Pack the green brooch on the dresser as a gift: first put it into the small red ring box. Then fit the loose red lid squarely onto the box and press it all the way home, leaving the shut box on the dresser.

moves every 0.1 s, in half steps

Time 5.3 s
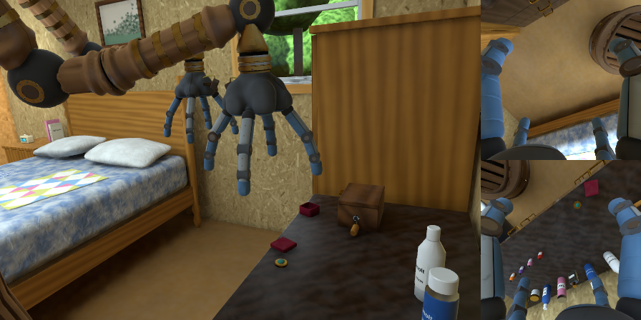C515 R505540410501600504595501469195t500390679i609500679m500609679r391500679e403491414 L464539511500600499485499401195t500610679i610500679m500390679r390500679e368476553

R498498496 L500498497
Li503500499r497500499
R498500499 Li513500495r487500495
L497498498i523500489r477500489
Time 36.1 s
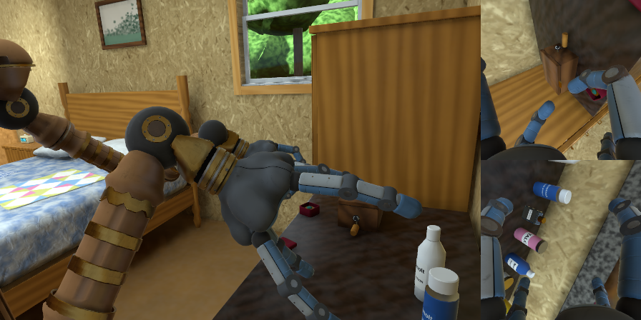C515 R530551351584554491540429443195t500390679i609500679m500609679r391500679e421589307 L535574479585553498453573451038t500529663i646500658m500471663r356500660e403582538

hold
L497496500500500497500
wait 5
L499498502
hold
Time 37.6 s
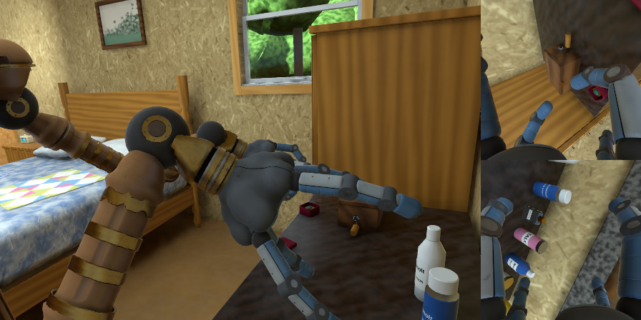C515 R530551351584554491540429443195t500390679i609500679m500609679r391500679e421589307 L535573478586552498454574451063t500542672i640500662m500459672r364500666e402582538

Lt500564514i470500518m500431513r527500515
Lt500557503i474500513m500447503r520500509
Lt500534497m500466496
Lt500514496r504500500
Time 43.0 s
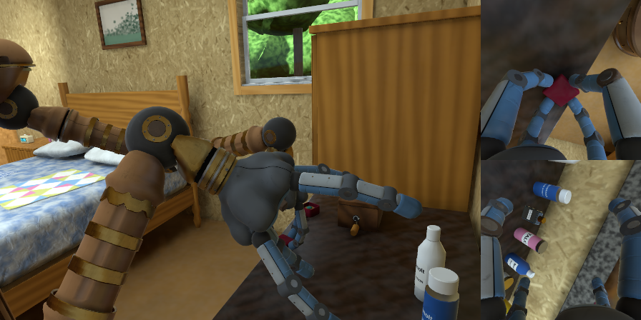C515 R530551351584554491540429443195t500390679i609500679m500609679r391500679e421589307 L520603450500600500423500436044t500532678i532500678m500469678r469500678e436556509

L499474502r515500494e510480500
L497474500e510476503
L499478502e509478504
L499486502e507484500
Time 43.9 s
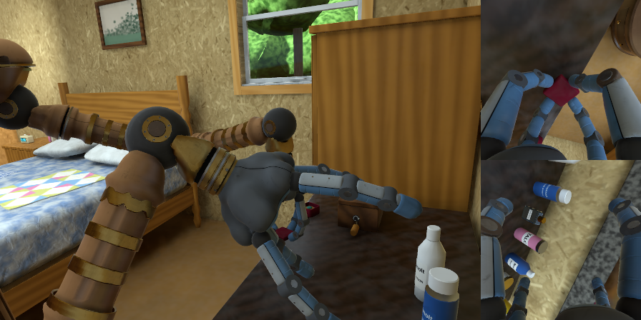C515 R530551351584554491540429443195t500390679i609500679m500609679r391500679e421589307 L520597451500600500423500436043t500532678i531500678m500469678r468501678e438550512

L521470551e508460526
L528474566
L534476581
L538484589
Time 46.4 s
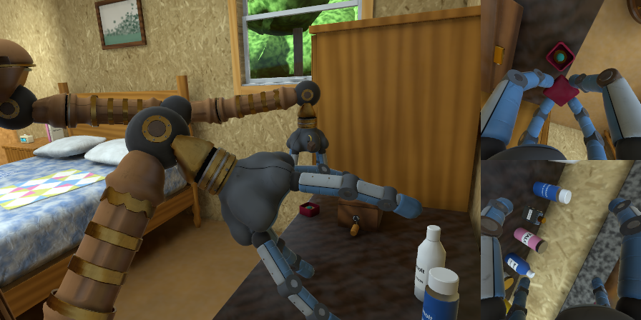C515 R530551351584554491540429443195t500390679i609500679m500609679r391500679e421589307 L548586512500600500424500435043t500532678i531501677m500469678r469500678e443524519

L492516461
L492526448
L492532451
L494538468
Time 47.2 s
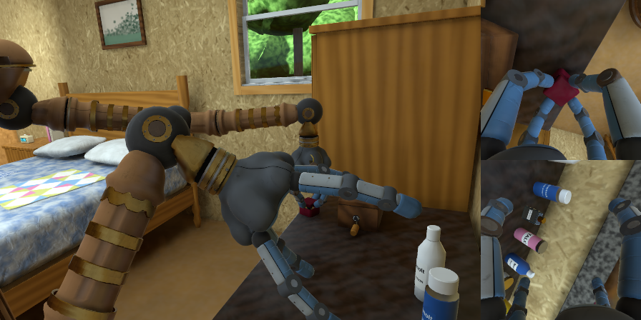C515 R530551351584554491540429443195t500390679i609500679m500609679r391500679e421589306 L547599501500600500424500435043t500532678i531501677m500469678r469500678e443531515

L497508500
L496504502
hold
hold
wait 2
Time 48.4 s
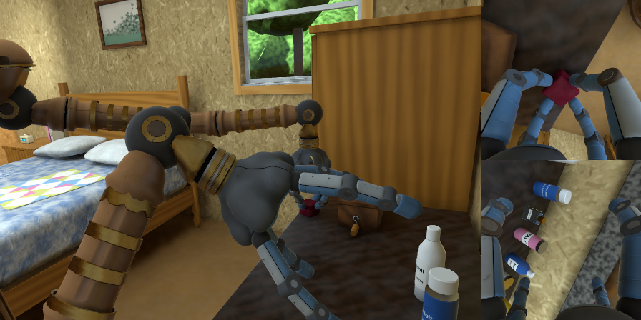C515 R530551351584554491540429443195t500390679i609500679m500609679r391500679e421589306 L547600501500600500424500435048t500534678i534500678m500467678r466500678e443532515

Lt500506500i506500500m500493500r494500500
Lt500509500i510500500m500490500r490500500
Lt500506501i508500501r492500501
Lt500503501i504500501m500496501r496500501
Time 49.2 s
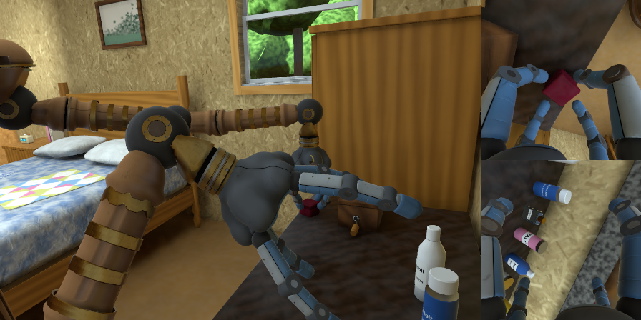C515 R530551351584554491540429443195t500390679i609500679m500609679r391500679e421589306 L547598500500600500424500435067t500543679i543500679m500457679r457500679e443531515

L496480502
L497480500
L496480499
L496486499
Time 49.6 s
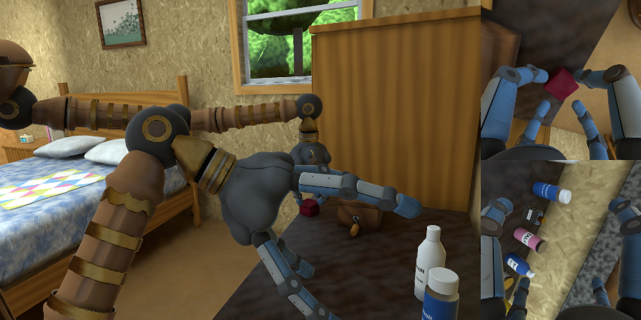C515 R530551351584554491540429443195t500390679i609500679m500609679r391500679e421589306 L547594500500600500424500435067t500543679i543500679m500457679r457500679e443530516

hold
hold
Lt500497500i497500500m500504500r503500500
Lt500492500i492500500m500509500r509500500
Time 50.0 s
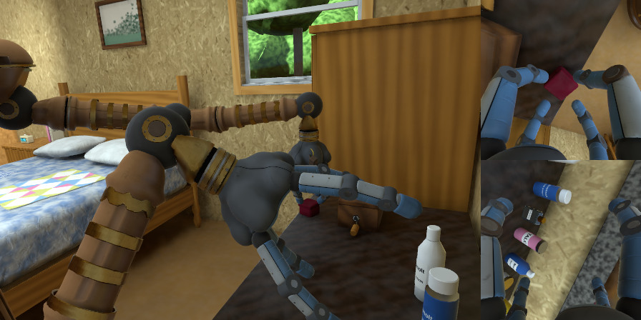C515 R530551351584554491540429443195t500390679i609500679m500609679r391500679e421589306 L547594500500600500424500435065t500542679i542500679m500458679r457500679e443529516

Lt500488500i488500500m500513500r513500500
Lt500488500i488500500m500513500r513500500
Lt500488500i488500500m500513500r513500500
Lt500489500i487500500r512500500
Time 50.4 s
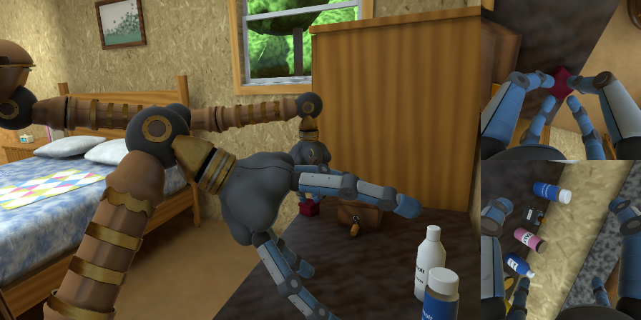C515 R530551351584554491540429443195t500390679i609500679m500609679r391500679e421589306 L547594500500600500424500435032t500526679i527500679m500474680r474500680e443529516

Lt500495500i494500500m500507499r507500499
Lt500496500i494500499m500505499r505500499
Lt500496498i494500497m500508497r507500497
L496504502t500498500i498500500m500502500r501500500
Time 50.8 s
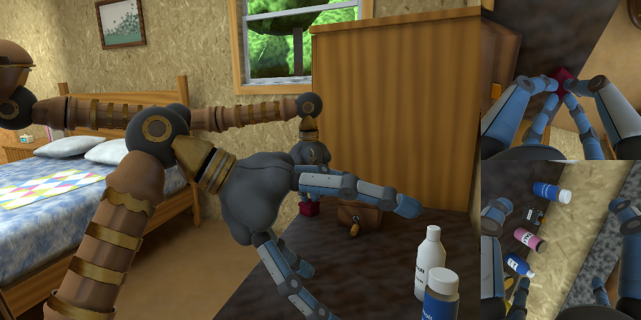C515 R530551351584554491540429443195t500390679i609500679m500609679r391500679e421589306 L547594500500600500424500435018t500519678i519500678m500482678r482500678e443529516

L496510502
L496514502i501500501m500498501
L494514501
L494514501
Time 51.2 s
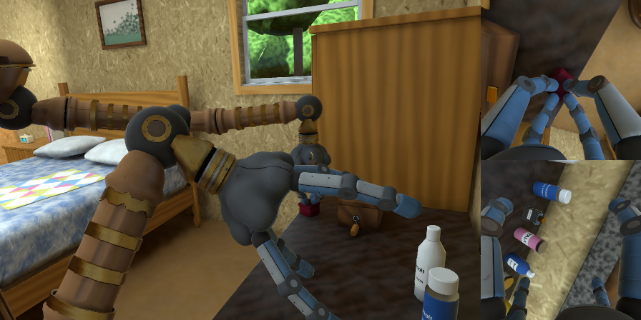C515 R530551351584554491540429443195t500390679i609500679m500609679r391500679e421589306 L546596500500600500424500435018t500519679i519500679m500481678r481500679e443531516

L494516501
L494516501t500501500m500498501
L496518502500500500500
hold
L494516501i501500501r498500501
L496510502t500502501
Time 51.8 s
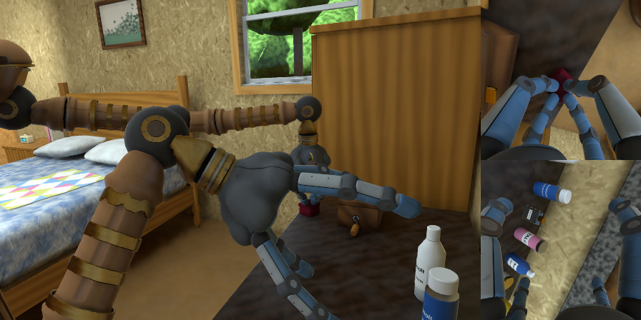C515 R529551351584554491540429443195t500390679i609500679m500609679r391500679e421589307 L546597500500600500424500435018t500519678i519500678m500481678r481500678e443531516

L496502502i502500501m500497501
L497490500
L497480500t500502501m499497501
L496482499t500500501m500499501
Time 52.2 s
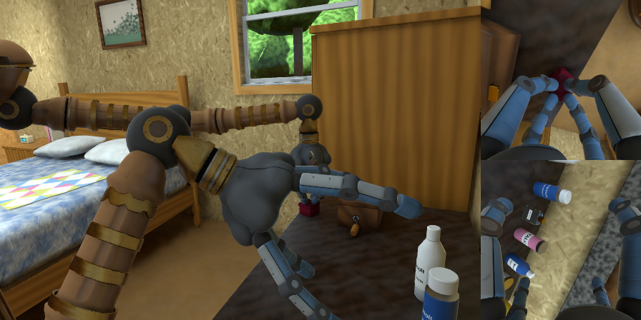C515 R530551351584554491540429443195t500390679i609500679m500609679r391500679e421589306 L547595501500600500424500435022t500521679i520500679m500479679r480500679e443530516

L494490501t500499500i500499500m500501500r501500500
hold
Li499500500
L497496500500500497500t500502500i502500500m500498500r498500500
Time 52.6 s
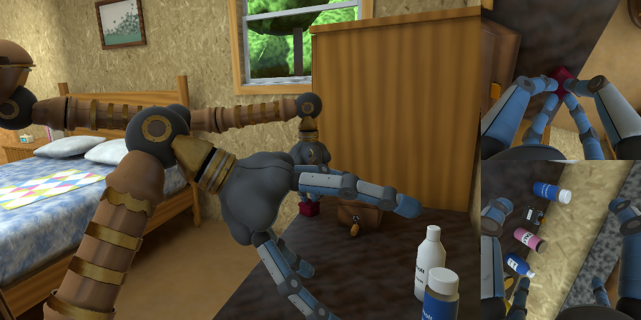C515 R530551351584554491540429443195t500390679i609500679m500609679r391500679e421589306 L547594500500600500424500435021t500520679i520500679m500480679r480500679e443530516

L493482502502500491500t500508500i508500500m500493500r492500500
L489468504502500484500t500513500i513500500m500487500r486500500
L485462504501500478500t500516500i517500500m500483500r483500500
L482460504501500473500t500517500i518500500m500482500r482500500e461530571
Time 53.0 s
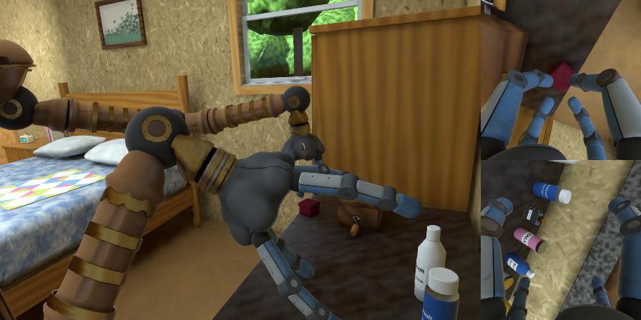C515 R530551351584554491540429443195t500390679i609500679m500609679r391500679e421589306 L545587501514599502425512435051t500536679i535500679m500465679r466500679e438535527

L479460504501500468500t500515500i516500500m500484500r484500500
L479462504502500464500
L478464503502500464500
L476466505502500464500
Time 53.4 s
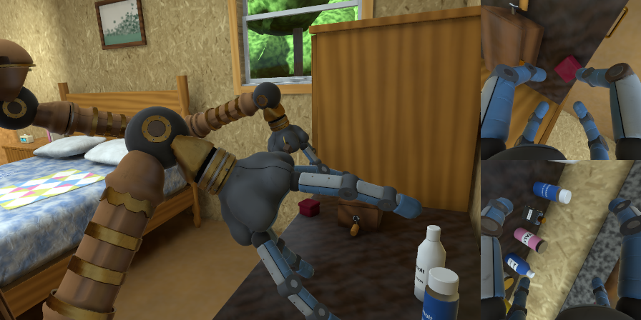C515 R530551351584554491540429443195t500390679i609500679m500609679r391500679e421589307 L542579502540592505431533436076t500548679i547500679m500453679r453500679e426544543

L478468506502500464500e451540545
L478470506502500464500e449540541
L478468506502500464500e449542534
L478468506502500464500e452542527
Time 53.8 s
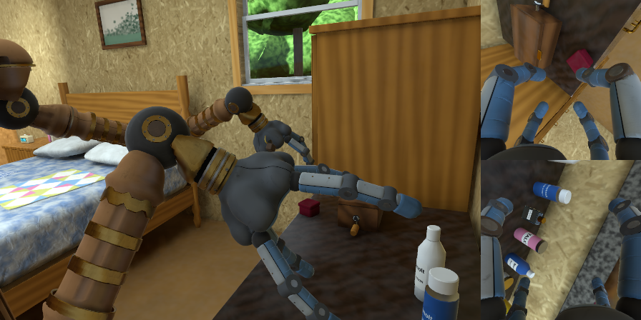C515 R530551351584554491540429443195t500390679i609500679m500609679r391500679e421589307 L538571503563577507443552437076t500548679i548500679m500452679r452500679e415553552

L476466505502500464500e450544523
L476464505502500464500e451544518
L479466504503500470500e458538513
L482466504502500474500e466532509
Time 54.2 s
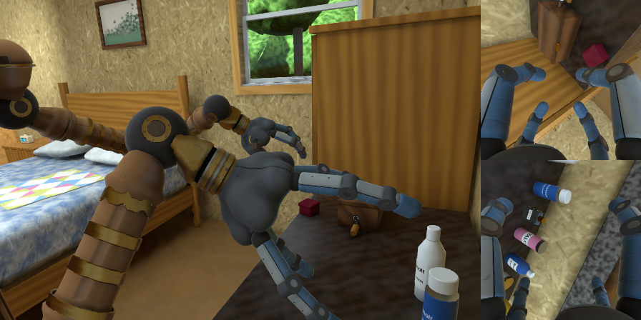C515 R530551351584554491540429443195t500390679i609500679m500609679r391500679e421589307 L534563504580559508458566438076t500548679i548500679m500452679r452500679e404562557

L485470504501500478500e472524507
L486476505502500484500
L490484503
L496494502500500497500
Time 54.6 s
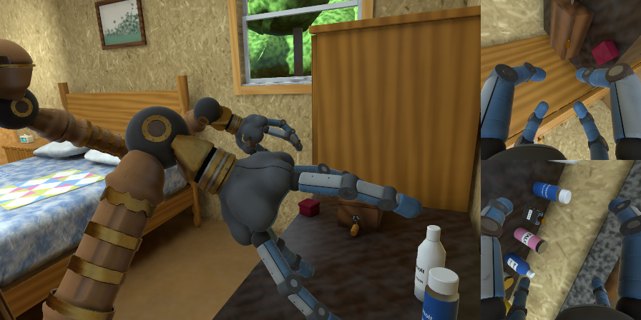C515 R530551351584554491540429443195t500390679i609500679m500609679r391500679e421589307 L532558504585551509464570439076t500548679i548500679m500452679r452500679e399566558

hold
hold
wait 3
L499500502
hold
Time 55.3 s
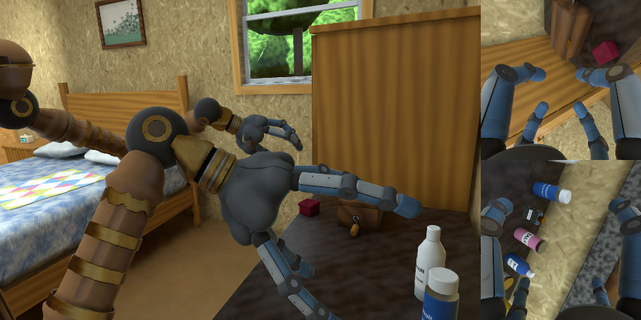C515 R530551351584554491540429443195t500390679i609500679m500609679r391500679e421589307 L533559504585551509464570438076t500548679i548500679m500452679r452500679e399566558

L499498502
hold
hold
hold
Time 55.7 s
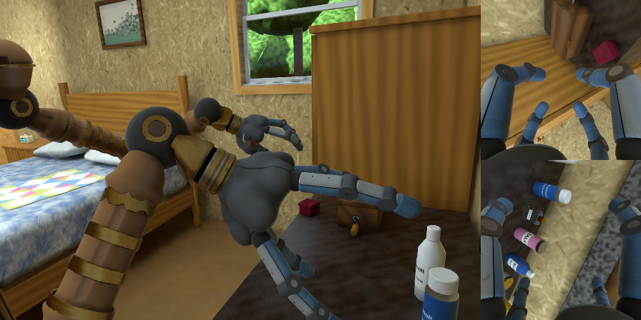C515 R530551351584554491540429443195t500390679i609500679m500609679r391500679e421589307 L533558504585551509464570438076t500548679i548500679m500452679r452500679e399566558

hold
hold
hold
hold
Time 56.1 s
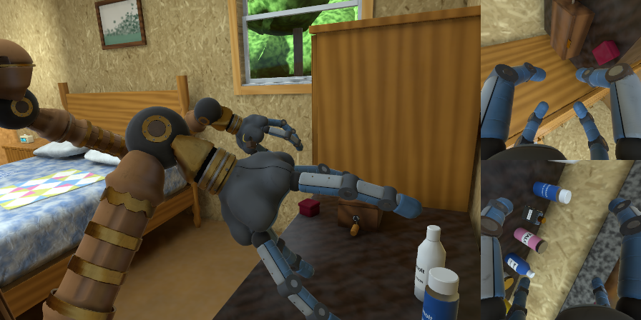C515 R530551351584554491540429443195t500390679i609500679m500609679r391500679e421589307 L533558504585551509464570438076t500548679i548500679m500452679r452500679e399566558

done
